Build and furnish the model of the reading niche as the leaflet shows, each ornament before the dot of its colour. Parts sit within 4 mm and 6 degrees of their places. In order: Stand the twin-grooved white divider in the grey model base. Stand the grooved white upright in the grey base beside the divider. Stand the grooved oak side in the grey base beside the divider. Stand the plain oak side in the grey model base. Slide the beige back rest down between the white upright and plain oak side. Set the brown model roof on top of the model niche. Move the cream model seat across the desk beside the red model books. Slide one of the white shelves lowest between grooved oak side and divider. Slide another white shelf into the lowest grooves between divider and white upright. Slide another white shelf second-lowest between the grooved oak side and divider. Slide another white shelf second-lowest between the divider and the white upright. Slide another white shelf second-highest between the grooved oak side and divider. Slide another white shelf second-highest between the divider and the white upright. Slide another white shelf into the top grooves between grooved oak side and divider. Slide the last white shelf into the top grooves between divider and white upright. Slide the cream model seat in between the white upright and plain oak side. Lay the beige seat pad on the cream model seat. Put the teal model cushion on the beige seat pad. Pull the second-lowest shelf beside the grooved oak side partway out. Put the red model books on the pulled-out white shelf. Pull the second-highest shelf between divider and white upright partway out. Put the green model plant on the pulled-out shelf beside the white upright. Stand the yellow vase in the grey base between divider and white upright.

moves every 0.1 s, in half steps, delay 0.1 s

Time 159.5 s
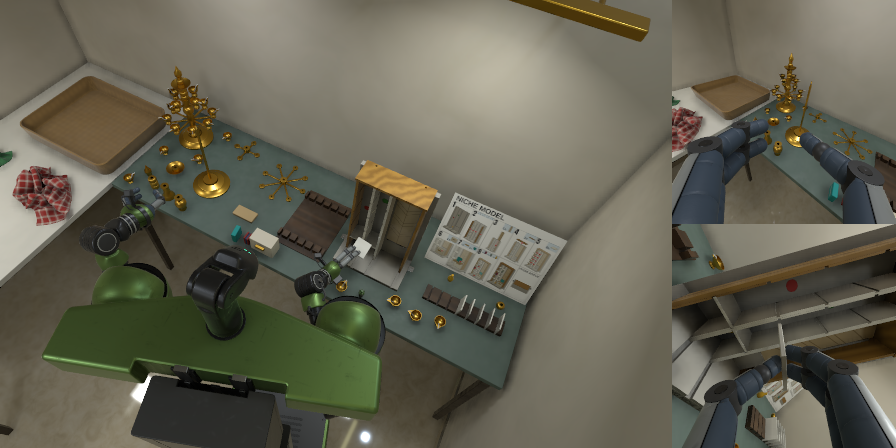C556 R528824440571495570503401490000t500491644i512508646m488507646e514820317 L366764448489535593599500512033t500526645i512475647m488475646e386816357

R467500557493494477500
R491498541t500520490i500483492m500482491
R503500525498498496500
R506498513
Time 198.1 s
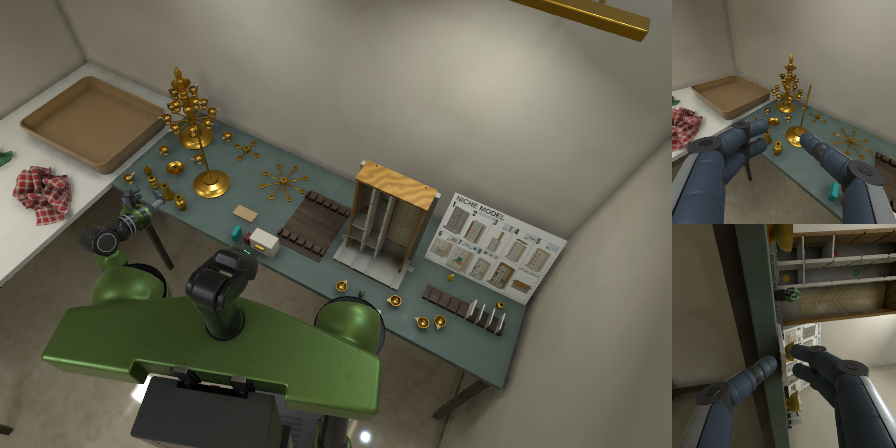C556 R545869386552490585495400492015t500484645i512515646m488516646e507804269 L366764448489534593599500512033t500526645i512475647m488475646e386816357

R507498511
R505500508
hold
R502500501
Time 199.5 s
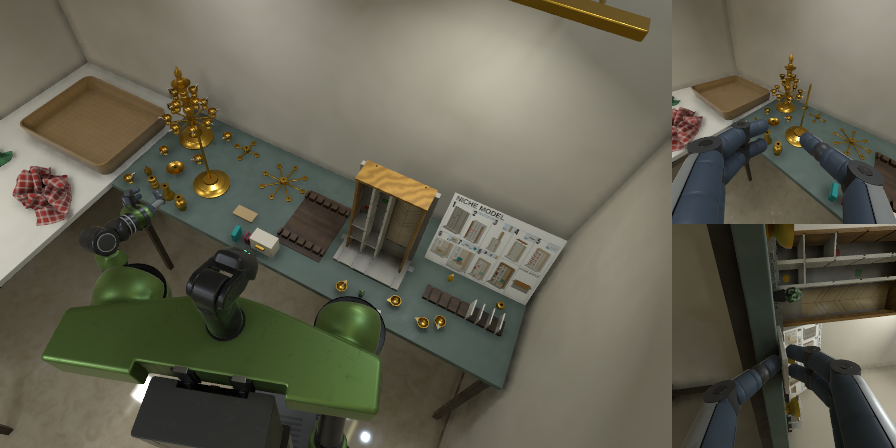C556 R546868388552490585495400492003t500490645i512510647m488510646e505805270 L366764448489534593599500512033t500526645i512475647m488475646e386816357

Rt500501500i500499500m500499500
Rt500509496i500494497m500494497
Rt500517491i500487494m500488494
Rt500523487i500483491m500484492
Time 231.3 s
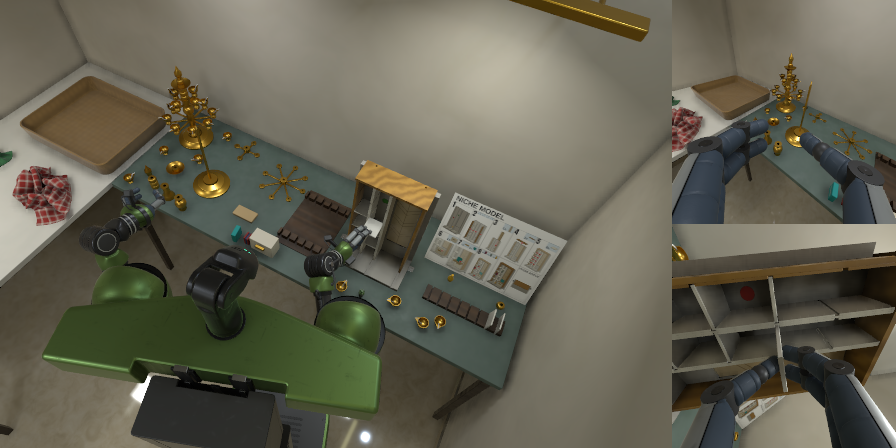C556 R540803445570492571496400493000t500489644i512505646m488506645e513820324 L366764448489534593599500512033t500526645i512475647m488475646e386816357

hold
hold
R510498511
R517498525
R522500537499502502500
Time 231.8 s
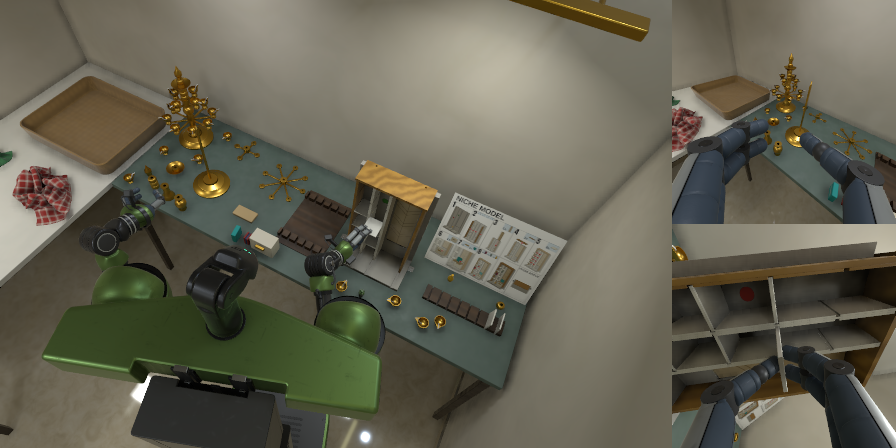C556 R541803446570492571496400493000t500489644i512505646m488506645e513819325 L366764448489534593599500512033t500526645i512475647m488475646e386816357

R522500540
R519500531
R513498517502500501500
R507498507
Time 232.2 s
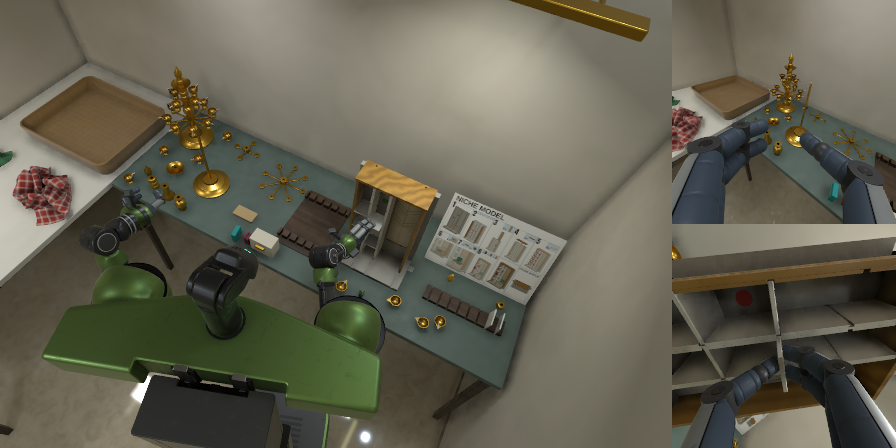C556 R544803452570493571497400494000t500489644i512505646m488506645e512819330 L366764448489535593599500512033t500526645i512475647m488475646e386816357

R503498502
hold
hold
hold
hold
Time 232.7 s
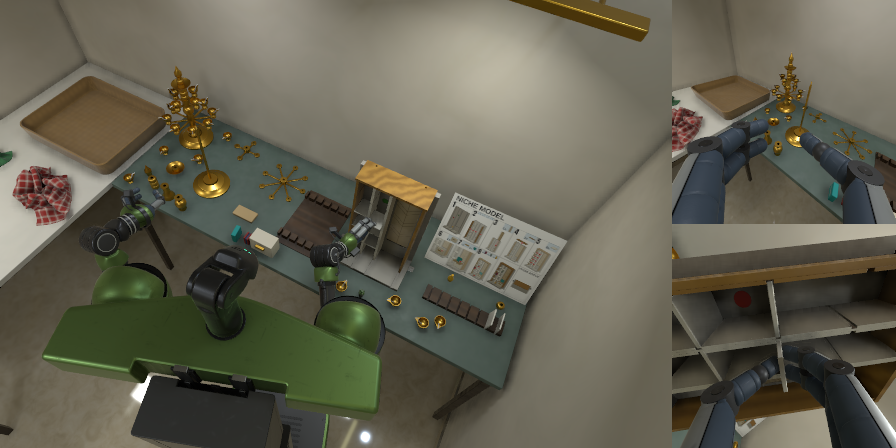C556 R544803453570493571497400493000t500489644i512505646m488506645e512819331 L366764448489534593599500512033t500526645i512475647m488475646e386816357

Rt500510496i500491496m500493497
R500498496t500501500i500499500m500499500
Rt500499500i500501500m500501500
R499500494t500497500i500503500m500503500
R499500494t500497499i500503499
R498500492
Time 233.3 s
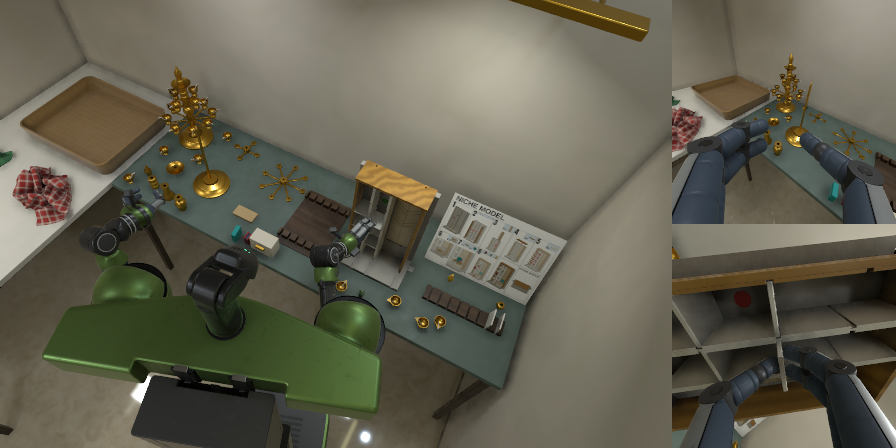C556 R544803452570493571497400493004t500486645i512507646m488508646e512819331 L366764448489534593599500512033t500526645i512475647m488475646e386816357

R491500480
R486502465t500500501i500505501m500504501
R494516461i500505501m500505501
R508526465i500505501
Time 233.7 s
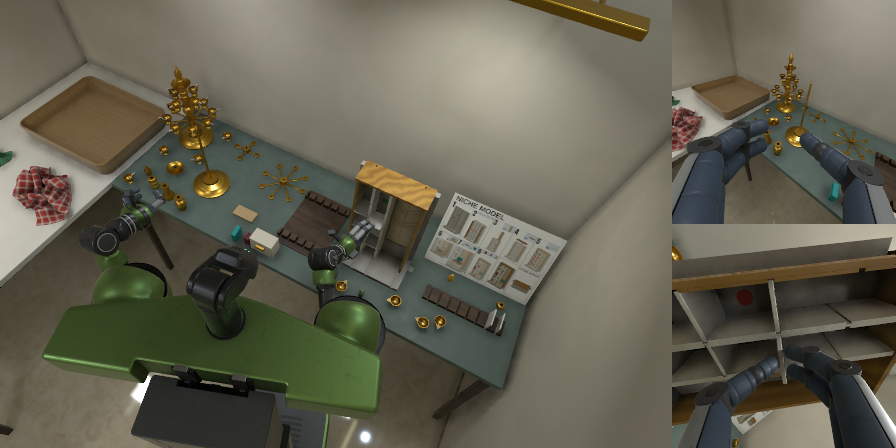C556 R542803448570493571497400493009t500485645i512511646m488511646e512819327 L366764448489534593599500512033t500526645i512475647m488475646e386816357

R521526489
R526516511
R524508529m500501500
R522502533
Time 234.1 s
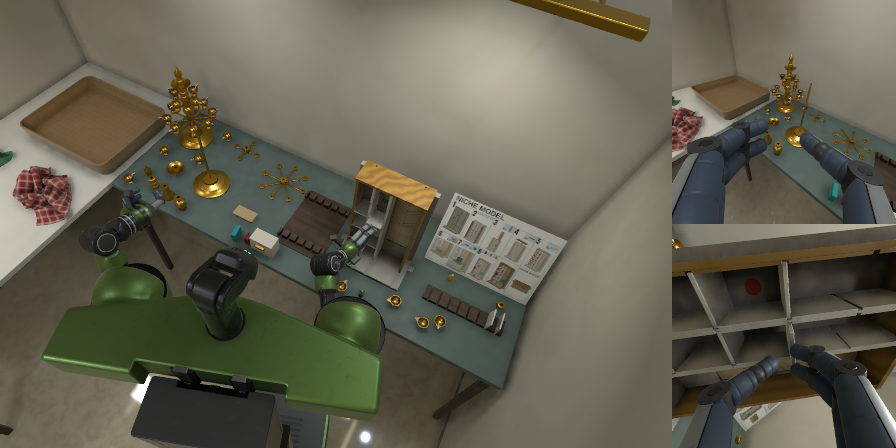C556 R545807448570493571497400493012t500485645i512515647m488514647e513819325 L366764448489534593599500512033t500526645i512475647m488475646e386816357

R516500527
R511500516i500498499
R507500507i500497499
R505500503
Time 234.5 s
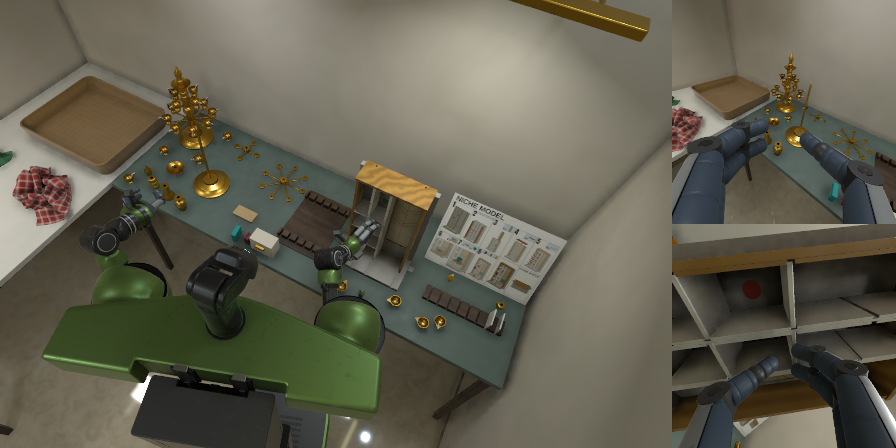C556 R547807452570493571497400493013t500485645i512516647m488514647e513819329 L366764448489534593599500512033t500526645i512475647m488475646e386816357

hold
Ri500496499
hold
hold
R494500482i500496499
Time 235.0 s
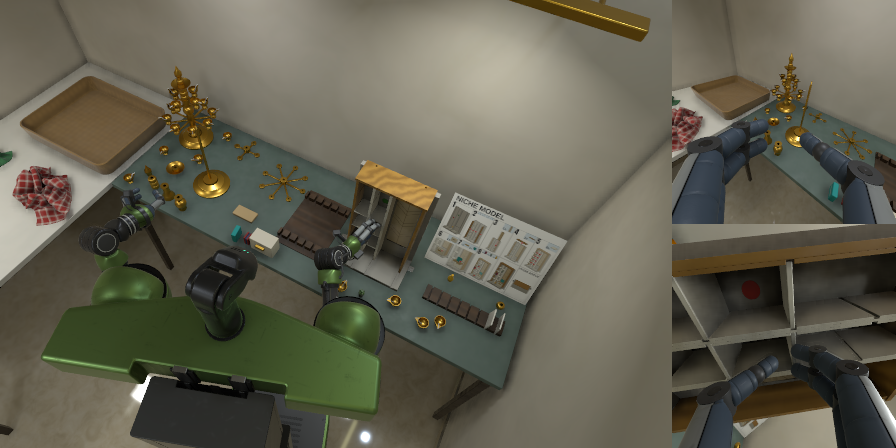C556 R547807453570492571497400493013t500485645i512516647m488514647e513819330 L366764448489534593599500512033t500526645i512475647m488475646e386816357

R490502463501500503500
R507512440504502512500i500495499
R537520426510502522500t500499500i500499500
R573532425513502532500i500501501
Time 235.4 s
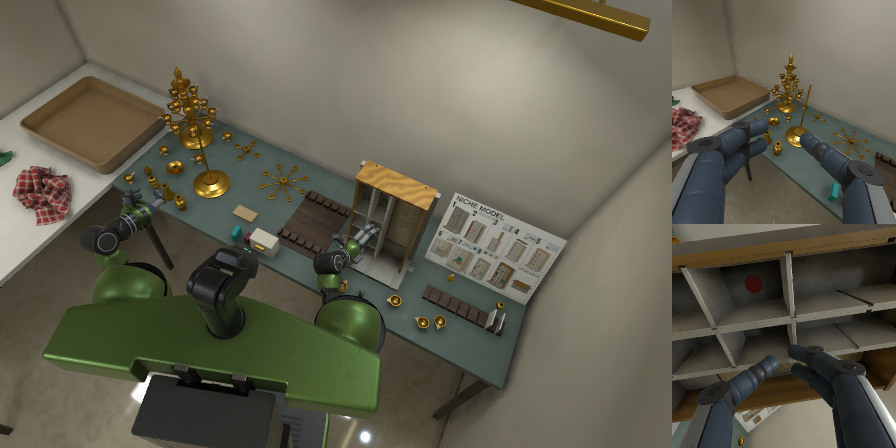C556 R547808447571494571500400492011t500485645i512512646m488514647e513819325 L366764449489535593599500512033t500526645i512475647m488475646e386816357

R598538429517500537500i500502501
R611544435519502541500
R616544436521502542500
R612544434522502544500i500501500
